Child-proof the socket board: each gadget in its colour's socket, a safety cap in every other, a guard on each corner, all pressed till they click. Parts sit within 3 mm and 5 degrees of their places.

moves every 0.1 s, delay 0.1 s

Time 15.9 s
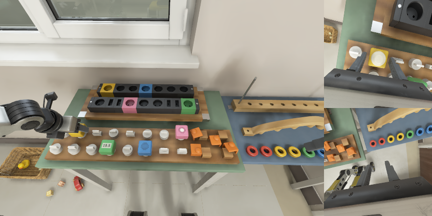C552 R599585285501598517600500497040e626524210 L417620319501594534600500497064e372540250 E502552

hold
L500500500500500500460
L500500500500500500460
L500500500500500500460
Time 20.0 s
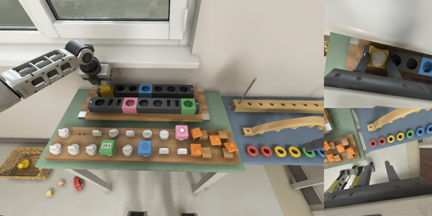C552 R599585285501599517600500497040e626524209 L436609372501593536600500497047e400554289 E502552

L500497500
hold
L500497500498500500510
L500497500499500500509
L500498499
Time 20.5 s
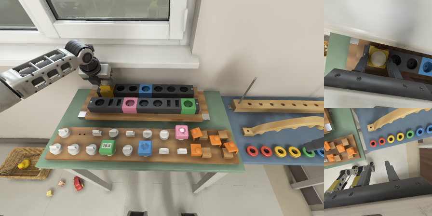C552 R599585285501598517600500497040e626524209 L436609372501593536600500497057e400554289 E502552

L501489497
L504477494
L513478481499500500500
L522487467
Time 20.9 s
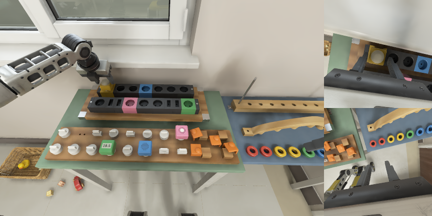C552 R599585285501598517600500497040e626524209 L436603371501594535600500497056e399552289 E502552

L527498460
L529505458500500500508
L529507457
L529507456e498506495
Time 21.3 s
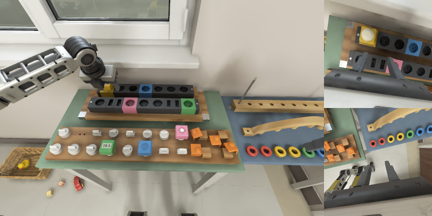C552 R599585285501598517600500497040e626524210 L448600354501594535600500497063e395553285 E502552

L529507456e501506498
L529506457
L530506458
L530507458
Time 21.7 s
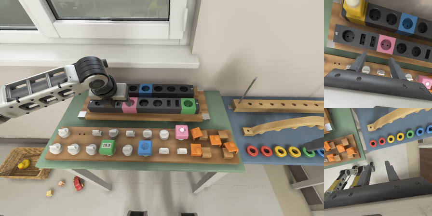C552 R599585285501598517600500497040e626524210 L460603335501594535600500497064e396557284 E502552

L530507457
L529507457
L529507458
L528507459e527518505
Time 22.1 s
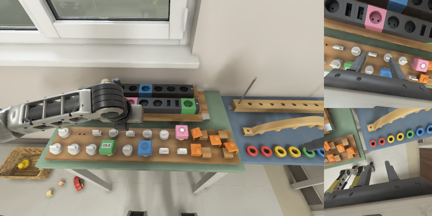C552 R599585285501598517600500497040e626524210 L474606316501594535600500497064e402564285 E502552

L523512466e524516503
L517516476
L509512487
L503506496
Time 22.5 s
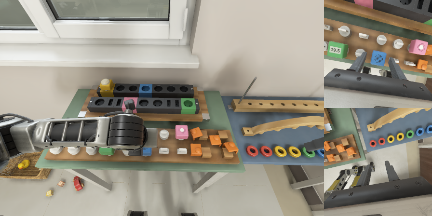C552 R599585285501598517600500497040e626524210 L484611301501594535600500497064e412572286 E502552

L500503500
L500502501
L499501501500499500500
hold
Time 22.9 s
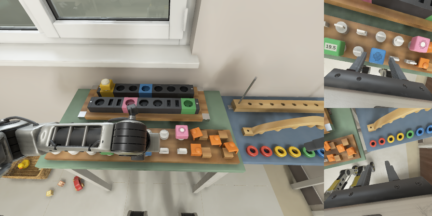C552 R599585285501598517600500497040e626524209 L485613300501594535600500497064e413573285 E502552

L500500500
hold
L500502500
L500510500500501500500
L500518501
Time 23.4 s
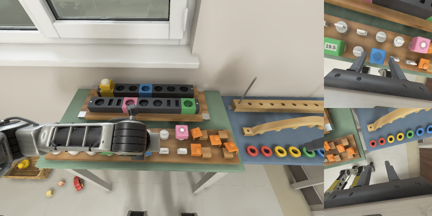C552 R599585285501598517600500497040e626524209 L484613300501594535600500498064e413573285 E502552

L499516501
L500511500
L500506499
L500502500
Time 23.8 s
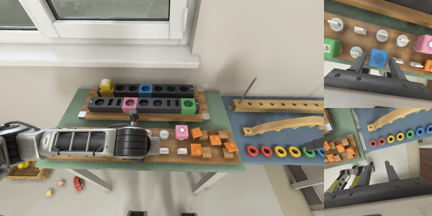C552 R599585285501598517600500497040e626524209 L484619300501594535600500497064e412575283 E502552

hold
hold
L500500500499500500460
L500500500499500500460
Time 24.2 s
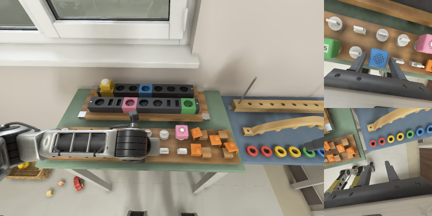C552 R599585285501598517600500497040e626524209 L484620300501594534600500497064e412575283 E502552

L500500500500500500460
L500500500500500500490
L500498500500500500490
L500486500500500500490
L500473502
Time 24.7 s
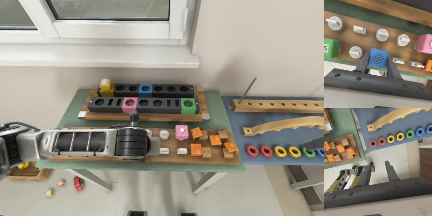C552 R599585285501598517600500497040e626524209 L484620300501594534600500497047e412575283 E502552

L500464512e504485515
L499461525
L498470539
L498483548
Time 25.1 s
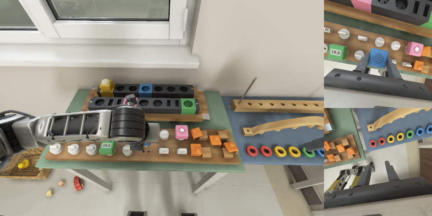C552 R599585285501598517600500497040e626524210 L484605306501594534600500497047e413569288 E502552

L497489553
L497489554
L497489553501500500500e506483513
L498490553
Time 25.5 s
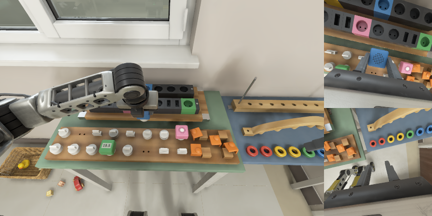C552 R599585285501598517600500497040e626524209 L483599328501594533600500497047e414562293 E502552

L497490554
L497489553
L497490553
L498494551
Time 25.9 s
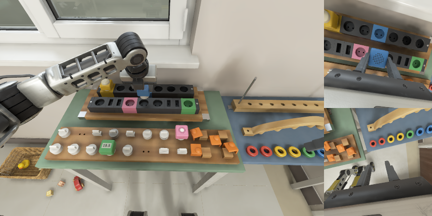C552 R599585285501598517600500497040e626524209 L482594352501594534600500497047e419556299 E502552

L498509540
L498521525
L499519511
L500509503
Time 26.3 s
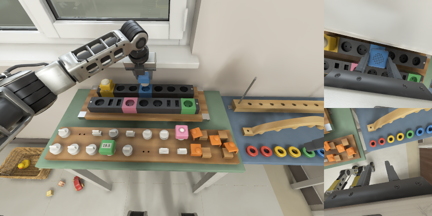C552 R599585285501598517600500497040e626524209 L481597370501594534600500497047e427553303 E502552

L500503500
L500502499
hold
L500500500
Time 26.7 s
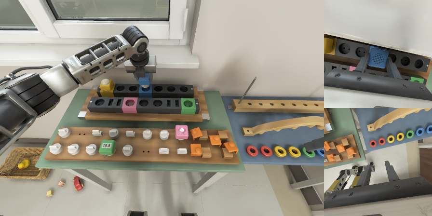C552 R599585285501598517600500497040e626524209 L481600371501594534600500497047e428554303 E502552

hold
hold
L500507500
L500514500
L500517500
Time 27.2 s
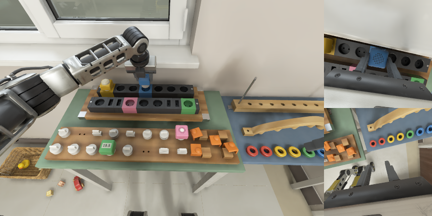C552 R599585285501598517600500497040e626524210 L481601371501594534600500497047e428555302 E502552

L499516500e500503499
L500515500
L500514500
L500516500
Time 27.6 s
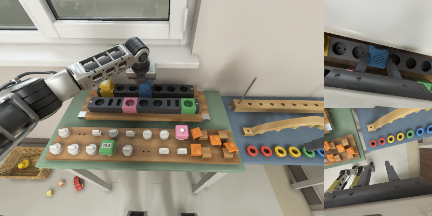C552 R599585285501598517600500497040e626524210 L481608371501594534600500497047e428557302 E502552

L500522500
L499523500
L500520500
L500510500
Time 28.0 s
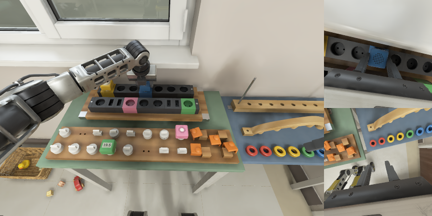C551 R599585286501598518600500497040e626524211 L481609372501593536600500497047e429558303 E502552

L500499500
L500496500
hold
hold
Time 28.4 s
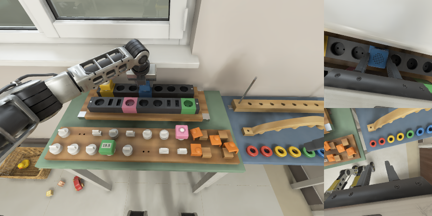C552 R599585285501599517600500497040e626524209 L481609371501594535600500497047e428558301 E502552

hold
L500496500498500500510
L500496500498500500509
hold
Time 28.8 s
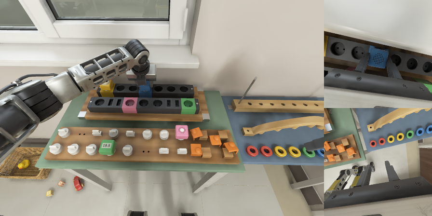C552 R599585285501598517600500497040e626524209 L481609371501594535600500497047e428558301 E502552

hold
hold
hold
L500499499
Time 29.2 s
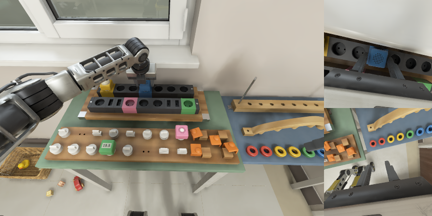C552 R599585285501598517600500497040e626524210 L481608371501594534600500497056e428557302 E502552

L501487498
L504476494
L514480480499500500500
L524491466497500500500
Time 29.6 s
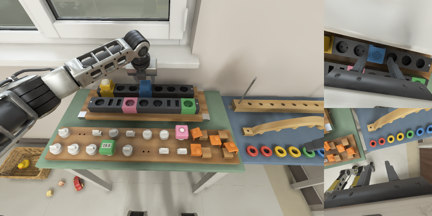C552 R599585285501598517600500497040e626524209 L482601369501594534600500497056e428555302 E502552

L529502459496500500500e507506499
L531508457495500501504e510508498
L531511456495500501500e514510498
L531511456496500500500
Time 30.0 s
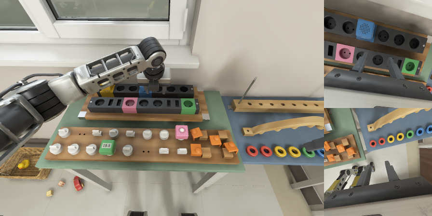C552 R599585285501598517600500497040e626524210 L495602350501596528600500497056e431558302 E502552

L531510457496500500500
L531510457495500500500
L531511457495500500500
L529511458496500500500
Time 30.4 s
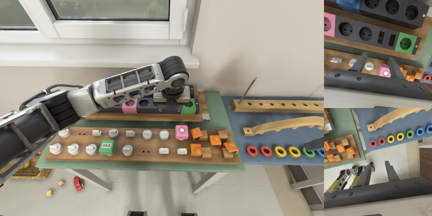C552 R599585285501598517600500497040e626524210 L509607331500598522600500497060e439563300 E502552

L525512464497500500500
L519513473497500500500
L510510485
L503506496
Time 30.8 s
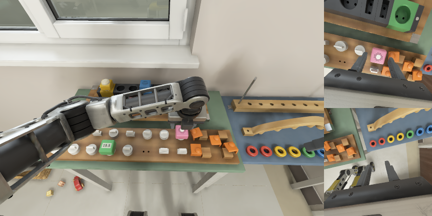C552 R599585285501598517600500497040e626524210 L519612317500598517600500498060e448569297 E502552

hold
L500501500
hold
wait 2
L500510500
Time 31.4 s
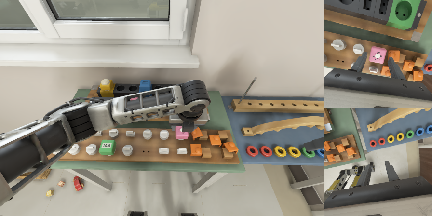C552 R599585285501598517600500497040e626524210 L519613316500599517600500498060e448570296 E502552

L500519500e498504497
L500518500e498503498
L500512501
L500506500
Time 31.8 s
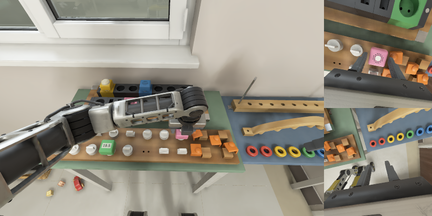C552 R599585285501598517600500497040e626524209 L519619316500599517600500498060e448571295 E502552

L500502500
hold
L500500500500500500460
L500500500500500500460
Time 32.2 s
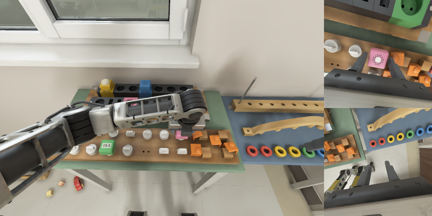C552 R599585285501598517600500497040e626524209 L519621316500599517600500498060e448572295 E502552

L500500500500500500460
L500500500500500500490
L500493500500500500490
L499480501500500500490
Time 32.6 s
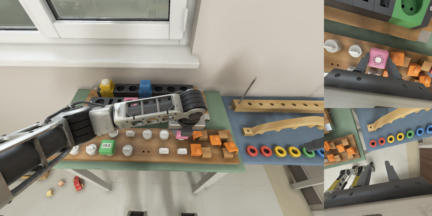C552 R599585285501598517600500497040e626524209 L519620316500599517600500498047e448572295 E502552

L489472507
L472473516
L460478524
L456481526
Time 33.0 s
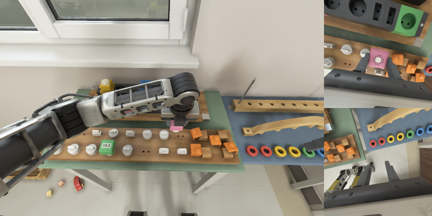C552 R599585285501598517600500497040e626524210 L511609321500598517600500497047e443568297 E502552

L456482526
L456482527e464484501
L455482527
L455482527
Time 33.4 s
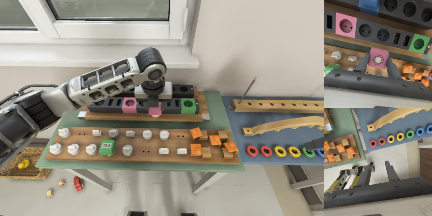C552 R599585285501598517600500497040e626524209 L491601333500599517600500497047e427563298 E502552

L455483527
L455484527
L461494523
L472512517
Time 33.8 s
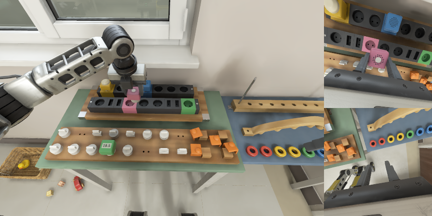C552 R599585285501598517600500497040e626524209 L471594345500599517600500497047e414556297 E502552

L484519510
L494512504
L499504501
L500502500
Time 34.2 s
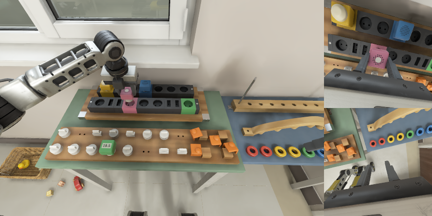C552 R599585285501598517600500497040e626524209 L465600349500599517600500497047e410557294 E502552

hold
hold
hold
L500508499
L500516499
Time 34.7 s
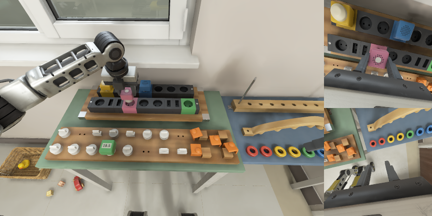C552 R599585285501598517600500497040e626524210 L465600349500599517600500497047e410557294 E502552

L500518500
L501516500
L501515500
L500514500
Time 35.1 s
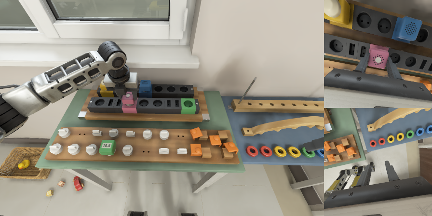C552 R599585285501598517600500497040e626524210 L465608349500599517600500497047e410560293 E502552

L500514500
L500519500e500504498
L500520500
L500519499
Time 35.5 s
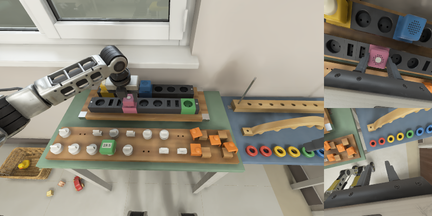C551 R599585286501598518600500497040e626524211 L465610350500598518600500498047e410561294 E502552

L500509499
L500500499
L500497499
hold
